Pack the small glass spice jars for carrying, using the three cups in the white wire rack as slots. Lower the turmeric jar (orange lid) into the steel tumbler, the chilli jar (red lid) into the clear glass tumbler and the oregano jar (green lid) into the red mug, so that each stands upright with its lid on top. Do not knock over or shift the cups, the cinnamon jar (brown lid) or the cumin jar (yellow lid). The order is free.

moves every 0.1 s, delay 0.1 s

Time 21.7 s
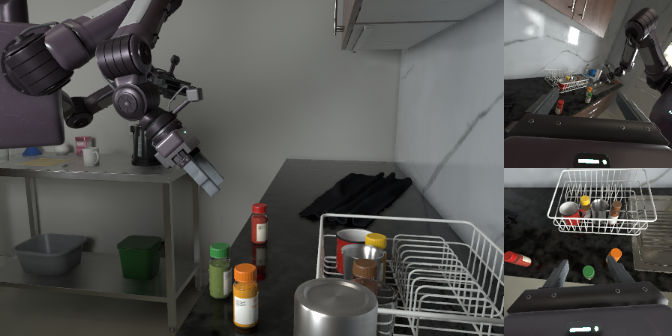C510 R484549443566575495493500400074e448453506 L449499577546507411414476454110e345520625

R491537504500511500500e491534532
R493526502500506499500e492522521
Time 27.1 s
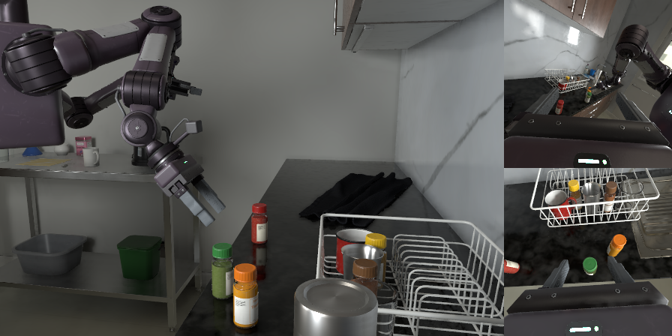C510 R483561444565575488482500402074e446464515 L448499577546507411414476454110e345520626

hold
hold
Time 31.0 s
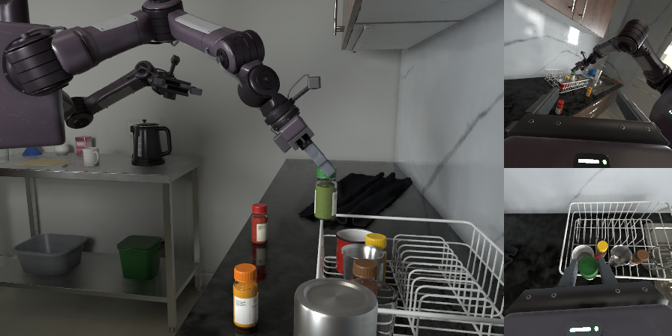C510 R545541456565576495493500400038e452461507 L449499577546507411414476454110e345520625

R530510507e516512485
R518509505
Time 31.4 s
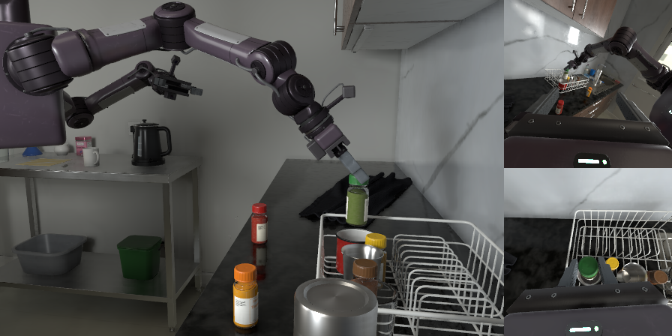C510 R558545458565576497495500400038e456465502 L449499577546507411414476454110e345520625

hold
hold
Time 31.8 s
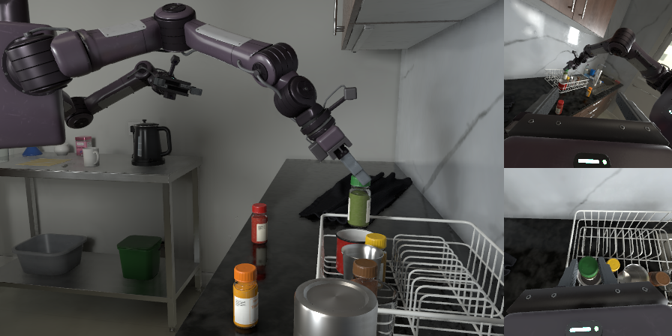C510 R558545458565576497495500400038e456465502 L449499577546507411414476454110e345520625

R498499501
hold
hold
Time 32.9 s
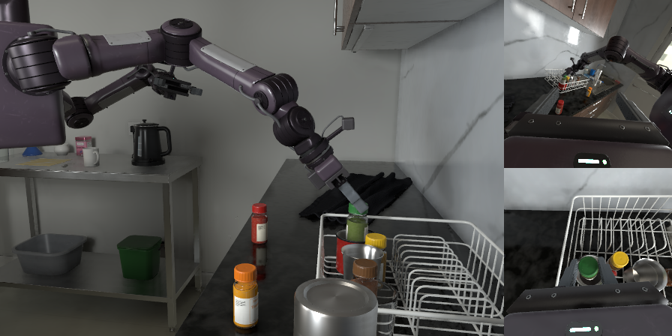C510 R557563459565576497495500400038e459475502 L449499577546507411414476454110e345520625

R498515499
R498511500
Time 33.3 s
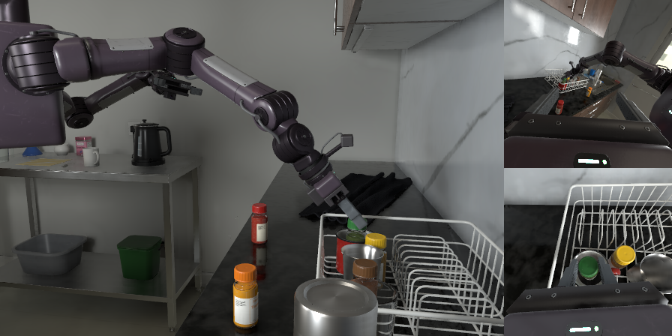C510 R557569459565576497495500400038e460479502 L449499577546507411414476454110e345520625

R499501500500500500514
hold
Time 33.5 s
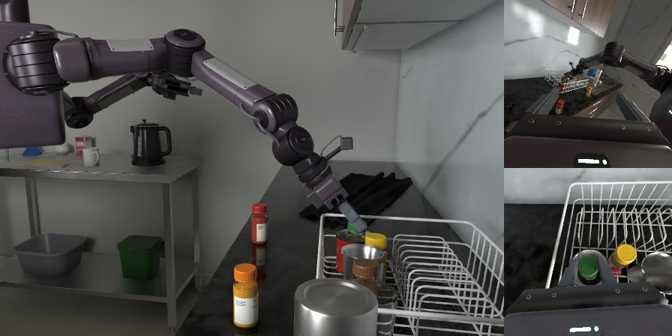C510 R557570459565576497495500400038e460479502 L449499577546507411414476454110e345520625

hold
hold
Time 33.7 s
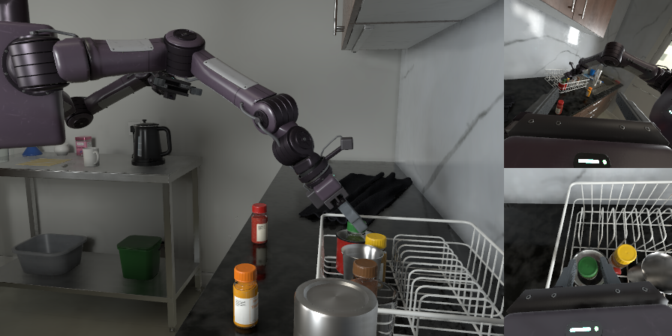C510 R557570459565576497495500400052e460479502 L449499577546507411414476454110e345520625

hold
hold
R498489500
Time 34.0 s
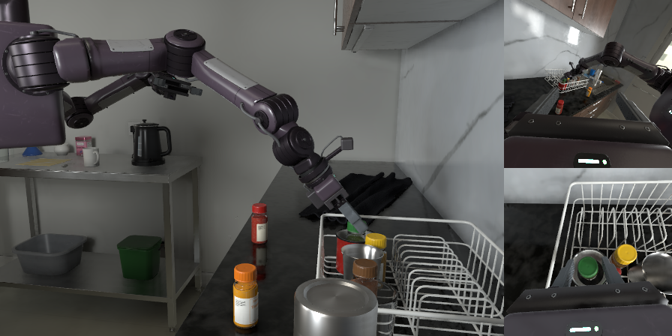C510 R557570459565576497495500400052e460479502 L449499577546507411414476454110e345520625

R497479501500499500522
R490471508500494499500e493483506
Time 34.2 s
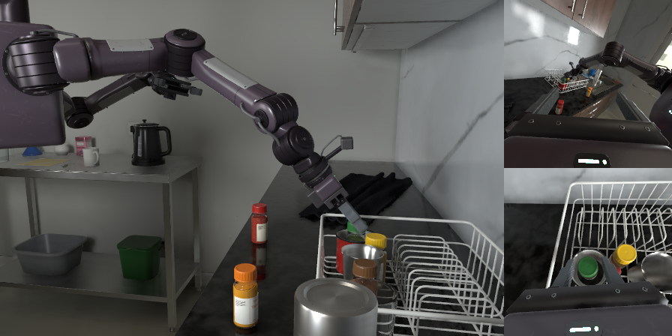C510 R557567459565576497496500400052e459477502 L449499577546507411414476454110e345520625

R480470517500489499500e489479510
R471474525500486500500
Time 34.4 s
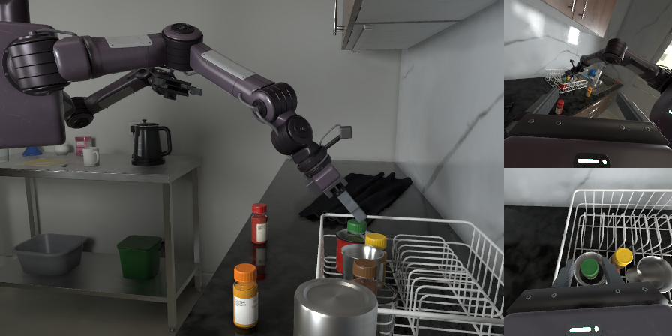C510 R555561462566575501501500400060e457471505 L449499577546507411414476454110e345521625

R465481531501484500500
R462488535501483499500
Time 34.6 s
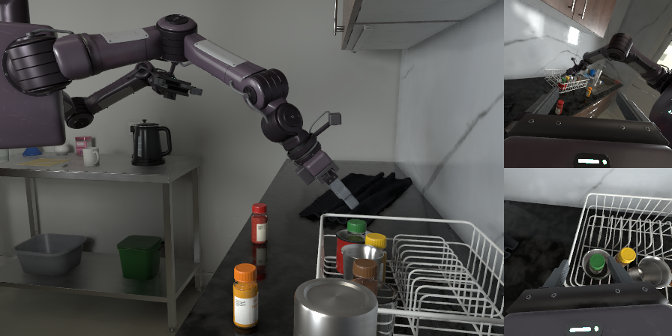C510 R548556468566575508513500401074e453468509 L448499577546507411414476454110e345521625

R461493535500483499500
R460497535500483500500
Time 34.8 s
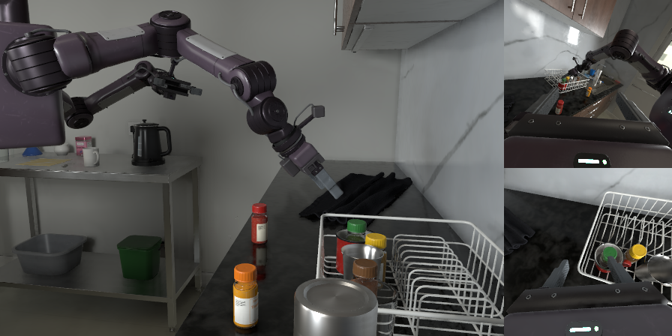C510 R540554476565574517525500403074e448466514 L448499577546507411414476454110e345521626

R460499536501483500500e484495514
R461501536501483500500e484496513
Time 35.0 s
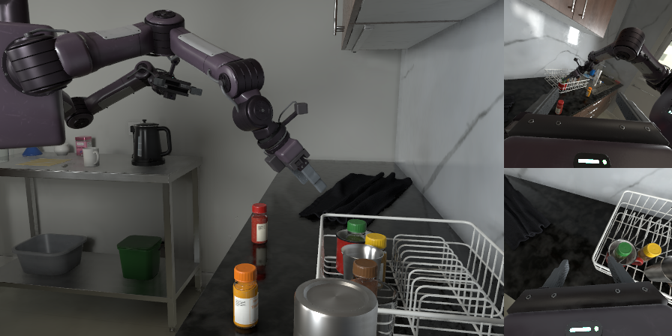C510 R532553484562574525537500407074e444465517 L448499577546507411414476454110e345520626

R461503536500483500500e486493509
R461506536500483500500e488487504
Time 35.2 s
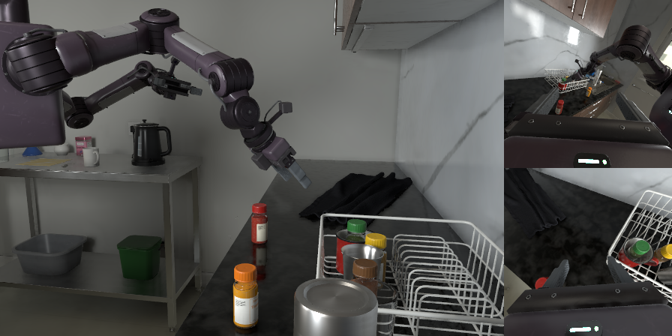C510 R526553490560574531546500411074e443465519 L448499577546507411414476454110e345520626

R462508537501483500500e492484499
R465511535501483500500e494490500
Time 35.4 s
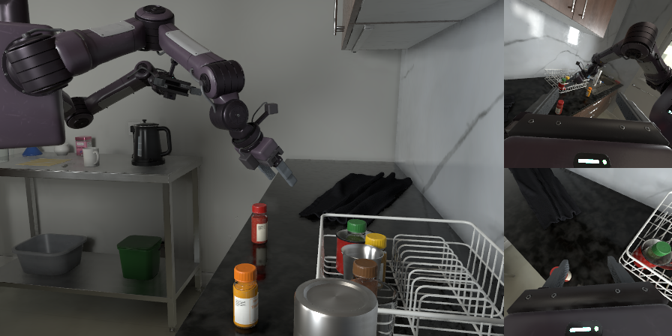C510 R515555501554574540559500420074e439460520 L448499577546507411414476454110e345520626

R469513531501485500500e497491498
R478514523500490500500e499496499
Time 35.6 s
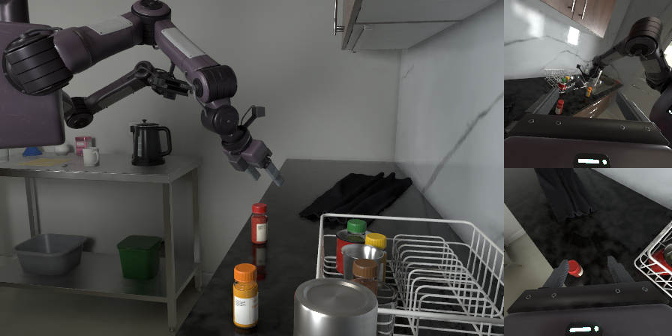C510 R508558509549574547569500428074e438458520 L448499577546507411414476454110e345521626

R488511514500495500500
R494506506
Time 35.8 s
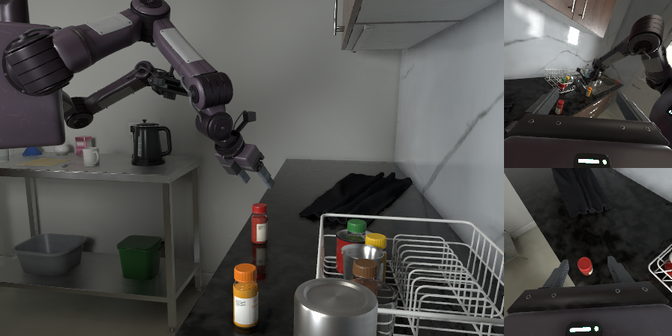C510 R504561513546574549573500432074e437458520 L448499577546507411414476454110e345520625

hold
R499499499
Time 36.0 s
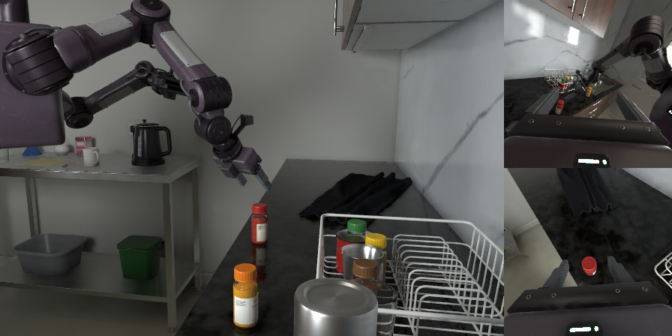C510 R504562515546574550574500433074e437458520 L448499577546507411414476454110e345520625

hold
hold
hold
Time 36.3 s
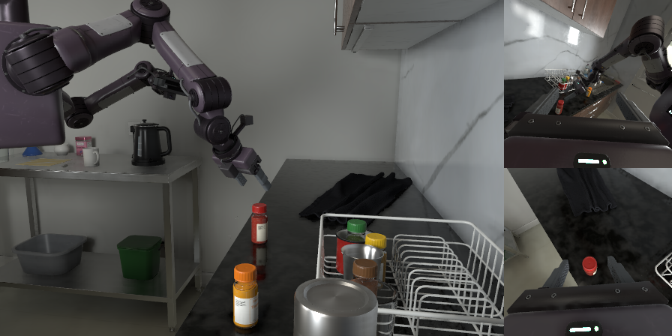C510 R504562515546574550574500432074e437458521 L448499577546507411414476454110e345520625

hold
R501500498
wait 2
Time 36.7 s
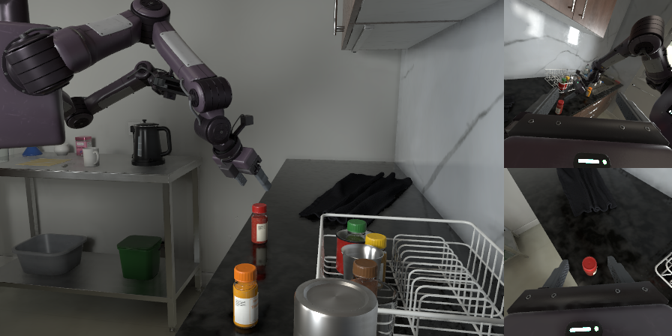C510 R504562514546574550574500432074e437458520 L448499577546507411414476454110e345520626

hold
R502509502
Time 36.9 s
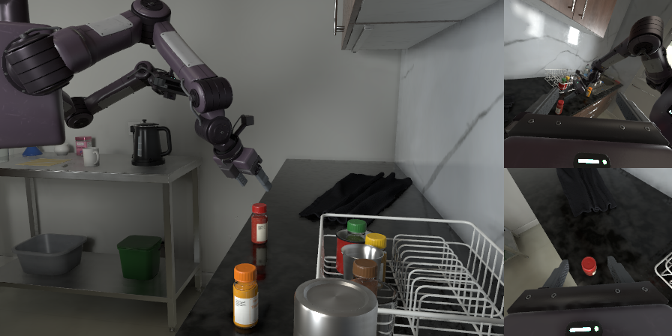C510 R504562514546574550574500432074e437458520 L448499577546507411414476454110e345520626

R505519506
R506526506
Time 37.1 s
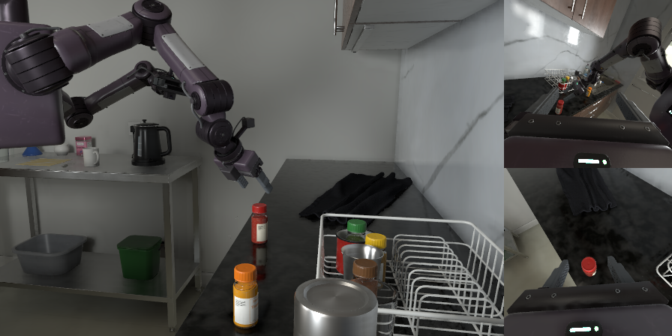C510 R505566516546574550574500433074e439461521 L448499577546507411414476454110e345520626

R506526505
R504522503
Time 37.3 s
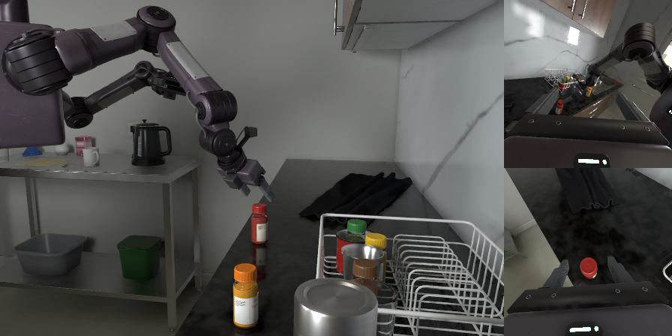C510 R506571517546574550574500433074e440463521 L448499577546507411414476454110e345520625

R501515502
R499508500
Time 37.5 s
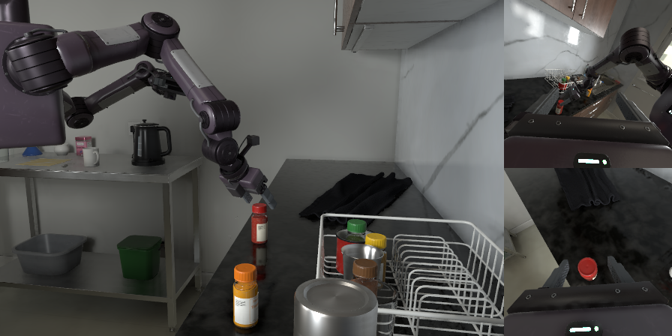C510 R508576518546574550574500433074e442468521 L449499577546507411414476454110e345520625

hold
hold
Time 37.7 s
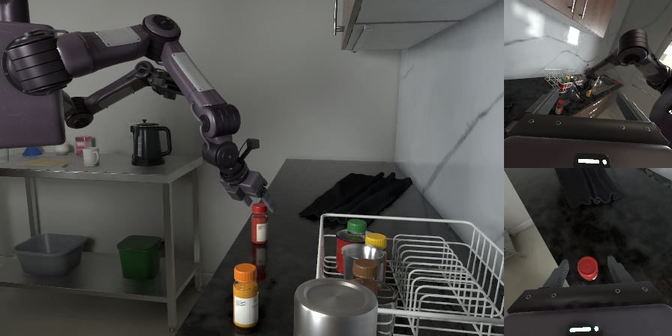C510 R507577518546574550574500432074e442468521 L448499577546507411414476454110e345520625

R499499499500500500460
R500499499500500500460
R500499499500500500460
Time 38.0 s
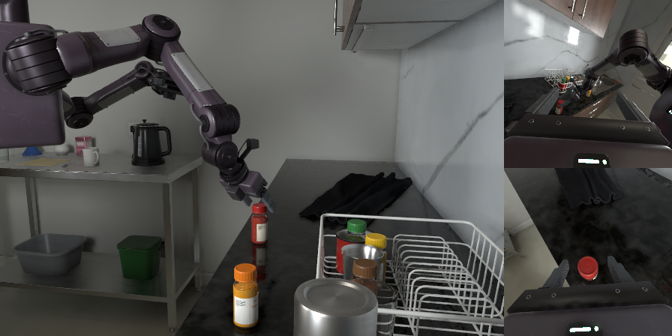C510 R507577518546574550574500432074e442468521 L448499577546507411414476454110e345520625

hold
R499499499501500500460
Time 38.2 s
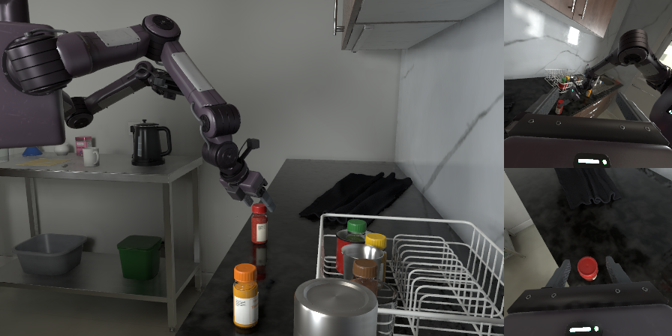C510 R508576518546574550574500432053e442468521 L448499577546507411414476454110e345520626

R499499499501500500467
hold
